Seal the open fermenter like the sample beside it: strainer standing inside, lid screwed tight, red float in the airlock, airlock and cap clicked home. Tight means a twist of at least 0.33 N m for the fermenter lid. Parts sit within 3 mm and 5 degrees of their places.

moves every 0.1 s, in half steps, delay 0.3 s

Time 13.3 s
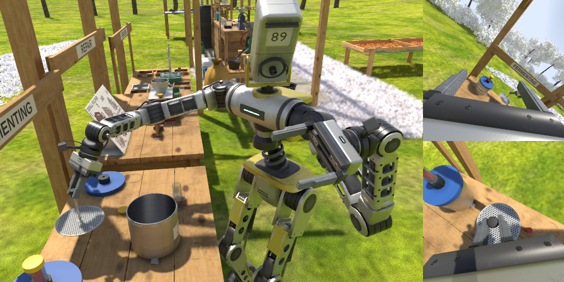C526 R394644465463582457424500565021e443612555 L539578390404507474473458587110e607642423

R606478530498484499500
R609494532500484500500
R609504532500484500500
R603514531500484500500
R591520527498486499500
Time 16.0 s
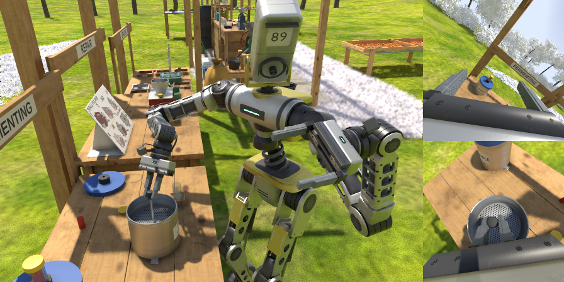C526 R449665473475582448410500543021e445627571 L539578390404507474473458587110e607642423

R500536500e504508501
R502526501
R499518502
R500510503
R500502500
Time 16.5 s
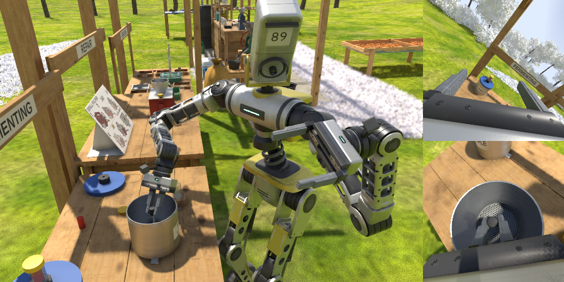C526 R449677473475582448410500543021e448632572 L539578390404507474473458587110e607642423

hold
hold
R500500500500500500534
hold
hold
hold
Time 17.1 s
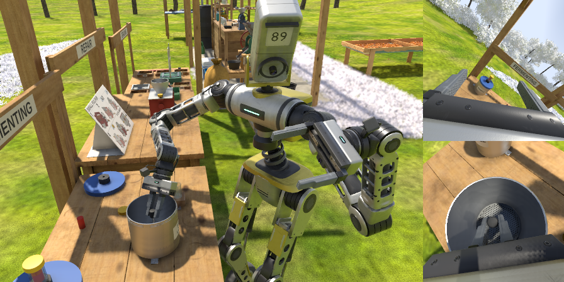C526 R449678473476582448410500543021e448633572 L539578390404507474473458587110e607642423

hold
hold
R504476505
R505452511
R505436513
R504434515500502500503
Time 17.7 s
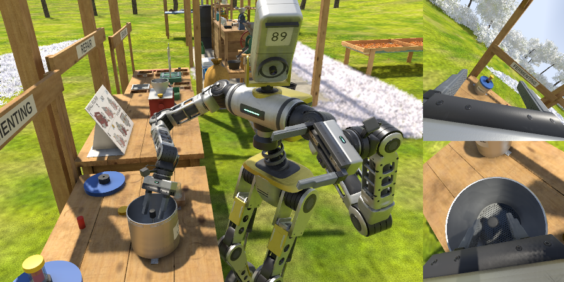C526 R450677473476582448410500543055e448632572 L539578390404507474473458587110e607642423

R491436533500506500500
R475444553497510500505
R456466574496514502500
R442490586496518502504
R434506591496518502500e521466603
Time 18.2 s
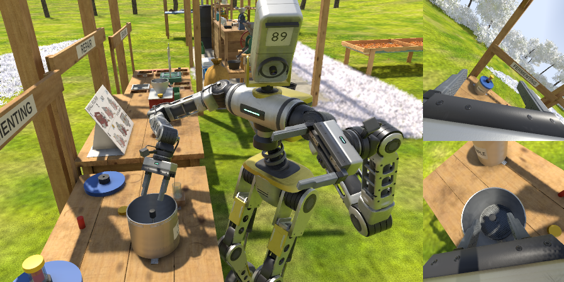C526 R448660481473581448412500547063e445625579 L539578390404507474473458587110e607642423

R434514591496518502503
R434520591496518502500
R432526589498518503503
R431528588498518503500
R432530587497518505503
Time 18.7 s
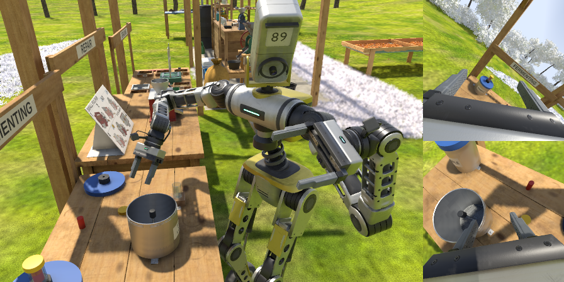C526 R432661506463579450420501561070e452617605 L539578390404507474473458587110e607642423

R434532588497518505500
R434534588496518502503
R432534587496518502500
R432536587498518503504
R435536586498518503500
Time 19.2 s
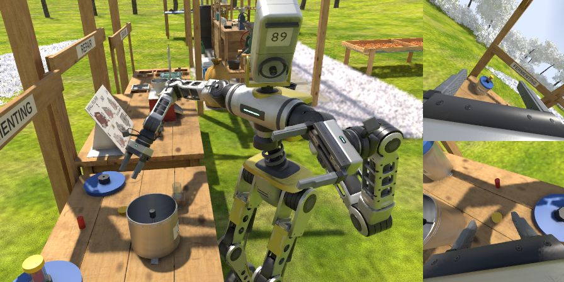C526 R414669529453576455432500573079e462607620 L539578390404507474473458587110e607642423

R435538586498518503503
R433538585499516504500
R433538585499516504500
R437538580497518505500
R444534573497516505500
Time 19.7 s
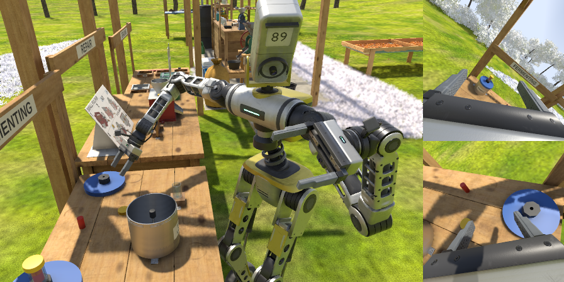C526 R396679553443573462444500583086e465604624 L539578390404507474473458587110e607642423

R458526553499512502500
R472516537500508500500
R486508517
R495504507
hold
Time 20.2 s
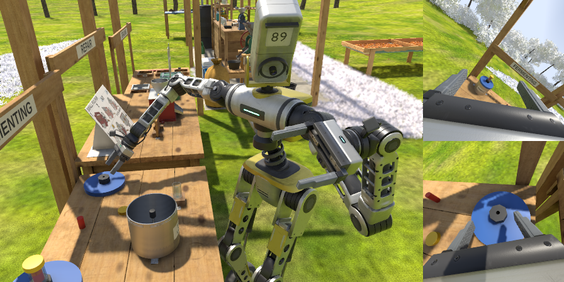C526 R383687570437571467455501589086e464606623 L539578390404507474473458587110e607642423

R499500502
hold
hold
hold
R485516490500498503497
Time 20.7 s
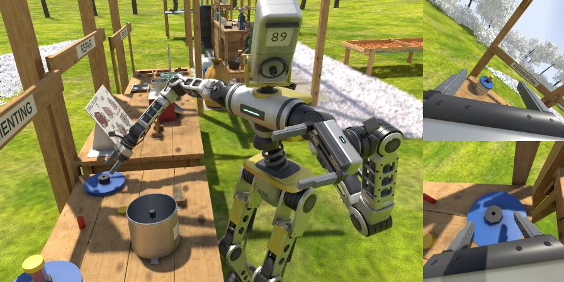C526 R382687571437571468455501589086e464606623 L539578390404507474473458587110e607642423

R473534483
R469544481500498503486
R473544486500498503483e479534468
R480538491500500500500e482526470
R483526493
R492516497
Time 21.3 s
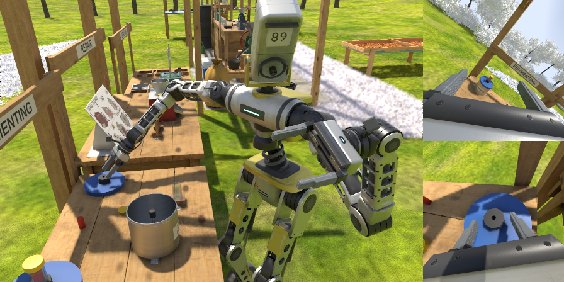C526 R377695568436570467454500589066e460614617 L539578390404507474473458587110e607642423

hold
R500500500
hold
hold
hold
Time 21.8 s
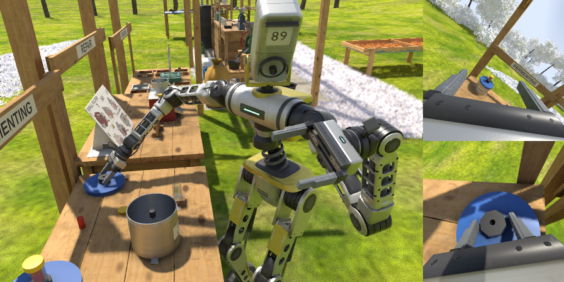C526 R374700567437570467454500589066e458617614 L539578390404507474473458587110e607642424

R500500500500500500460
R500500500500500500460
R500500500500500500460
R500500500500500500490
R500500500500500500490
R500500500500500500490
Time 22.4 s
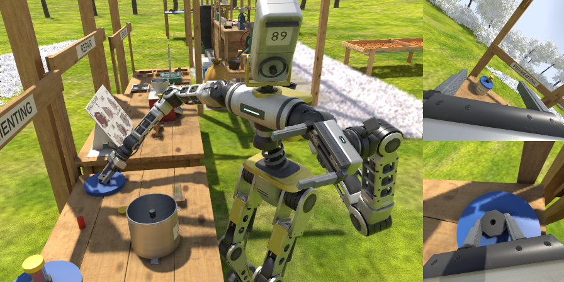C526 R374700567437570467454500589048e458617614 L539578390404507474473458587110e607642424

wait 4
R501474498
R503446495
R514422480500494500500
R531414463500490500500
R543418445500486500500
R551426434499484502500
R557436425499482502500
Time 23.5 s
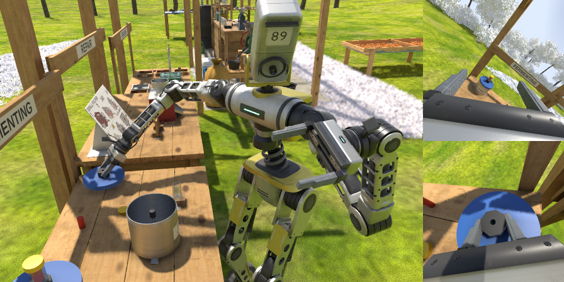C526 R378685562438570465451500587048e461609619 L539578390404507474473458587110e607642424

R561444423500482500500
R563452420500482500500
R565456418498482499500
R566460417498482499500
R567462415500482500500
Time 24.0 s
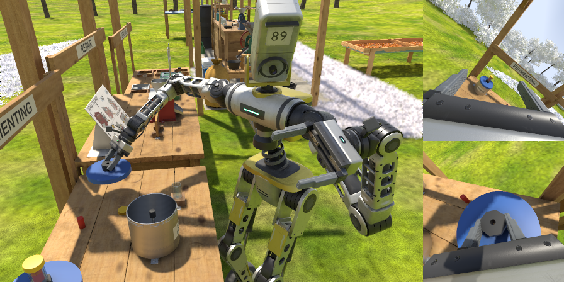C526 R393669543444570456438499578048e463605622 L539578390404507474473458587110e607642424

R569466416500482500500
R569468416500482500500
R569470416499482502500e472518463
R570474415498482499500e469520457
R571476413498482499500e466520447
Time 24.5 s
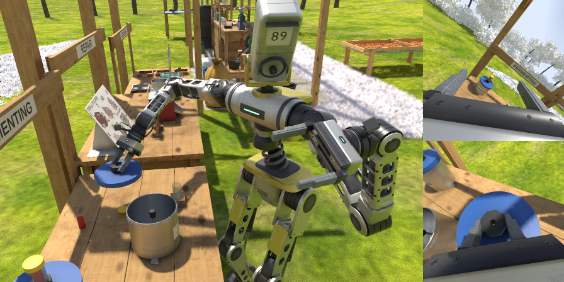C526 R411659520452570447426499567048e459608617 L539578390404507474473458587110e607642424

R571480413500482500500
R571482413499482502500
R571486413498480499500
R571492413498480499500
R570498415500482500500
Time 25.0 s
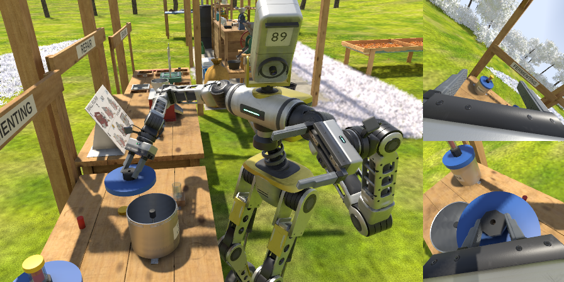C526 R430653496461570440416499553048e450615602 L539578390404507474473458587110e607642423

R564508423500484500500e484522418
R556516434500484500500
R536524459
R517526483
R504518498
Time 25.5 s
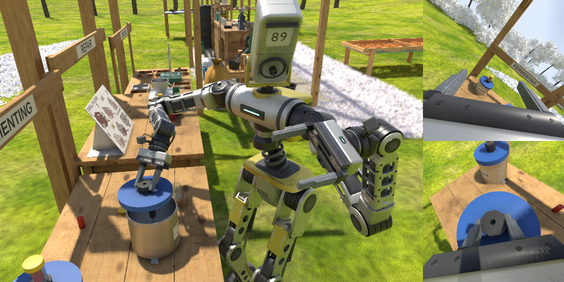C526 R447654475472570434408500539048e444622580 L539578390404507474473458587110e607642423

R500506500
hold
R500500500
hold
hold
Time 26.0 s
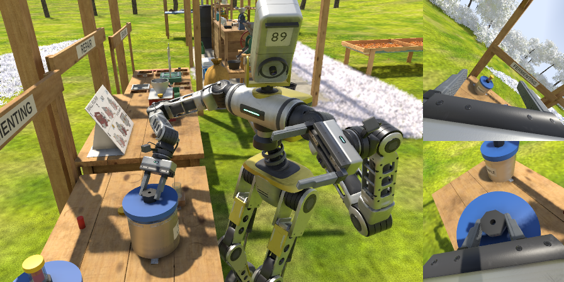C526 R449658472473570434407500538048e445624578 L539578390404507474473458587110e607642423

hold
R502510501
R503520502
R502522501
R499518502
R500516500
R500514500
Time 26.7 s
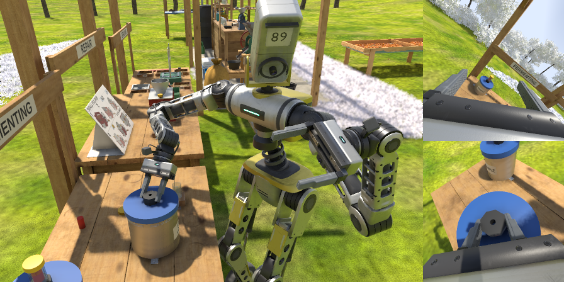C526 R449662472473570434407500538048e446626578 L539578390404507474473458587110e607642423

hold
hold
hold
R500502500500500500522
hold
hold
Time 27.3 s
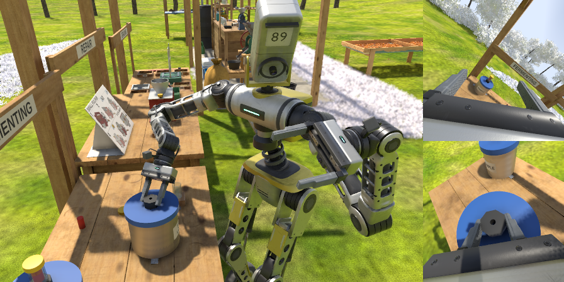C526 R449664472473570434407500538048e446627579 L539578390404507474473458587110e607642423

hold
R500498500507500497500
R499496502519500494500
R502496501530500489500
R500500503538500485500
